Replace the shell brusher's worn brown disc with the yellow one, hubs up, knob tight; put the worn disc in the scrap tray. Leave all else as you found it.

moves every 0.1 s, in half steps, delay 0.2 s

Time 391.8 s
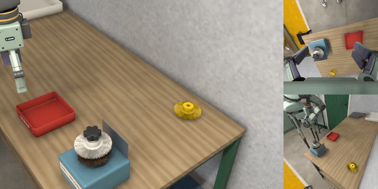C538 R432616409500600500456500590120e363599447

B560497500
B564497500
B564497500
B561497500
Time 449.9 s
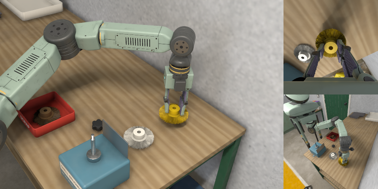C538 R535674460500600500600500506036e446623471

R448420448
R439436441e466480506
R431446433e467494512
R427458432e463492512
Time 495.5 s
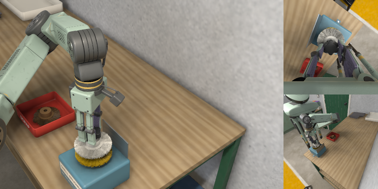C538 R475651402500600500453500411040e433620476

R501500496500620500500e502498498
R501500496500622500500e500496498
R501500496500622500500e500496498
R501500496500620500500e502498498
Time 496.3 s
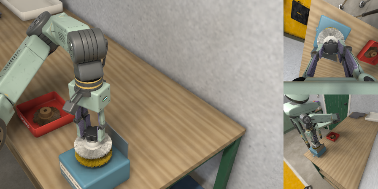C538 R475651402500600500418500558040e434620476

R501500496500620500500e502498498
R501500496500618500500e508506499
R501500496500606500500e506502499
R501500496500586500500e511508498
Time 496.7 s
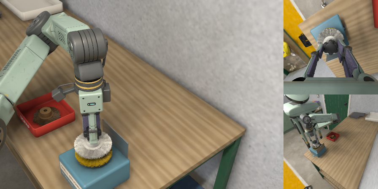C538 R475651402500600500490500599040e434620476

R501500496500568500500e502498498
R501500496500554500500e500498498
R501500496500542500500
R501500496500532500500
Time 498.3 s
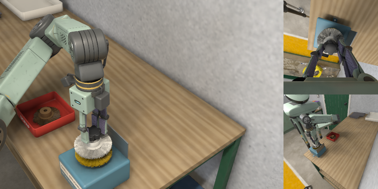C538 R475651401500600500557500582043e436622476

hold
R500498502500500500515
R500484500500506500500
R500466498500508500540
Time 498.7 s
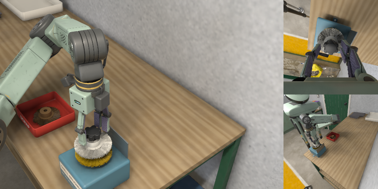C538 R475651401500600500557500582060e436622476

R499454508500500500540
R495452526500488500540
R493454552500476500533
R491460572500468500500e438492519
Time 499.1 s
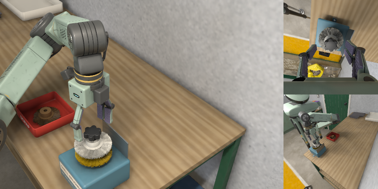C538 R475645402500600500559500581087e436620475

R491464584500462500500e422486519
R489464583500460500500e412476513
R490466579502462500500e412470505
R490468578502464500500e415468497
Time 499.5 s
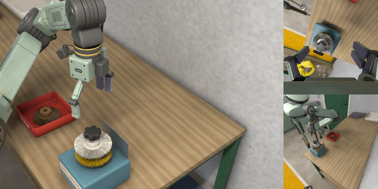C538 R474636415500600500540500591120e424618478

R491474563502470500500e434472492
R494482544500480500500e456482494
R498492522500490500500e478490496
R501498508
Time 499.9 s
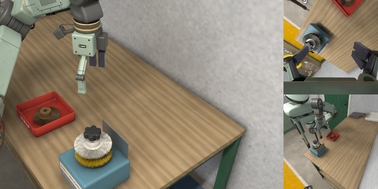C538 R471630431500600500516500599120e408612478

hold
hold
hold
hold
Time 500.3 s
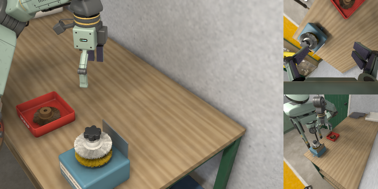C538 R471628434500600499511501599120e405611477

hold
hold
hold
hold
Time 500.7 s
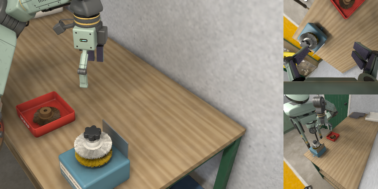C538 R471628434500600500512500599120e405611477

hold
hold
hold
hold
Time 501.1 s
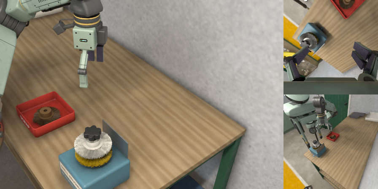C538 R471628434500600500512500599120e405611477

done
